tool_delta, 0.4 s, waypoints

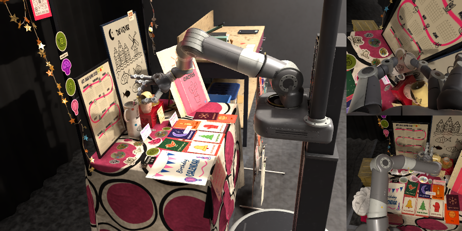R -217 662 1596, -86 50 -14, -43 -53 74, 31, tips 0 -28 176, 30 124 157, 0 26 178, -30 122 159. Camera 913, -3 44 90, 100 8 0

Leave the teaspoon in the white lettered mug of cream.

R528487416500500500501t500500500i500500500m500500500r500503497
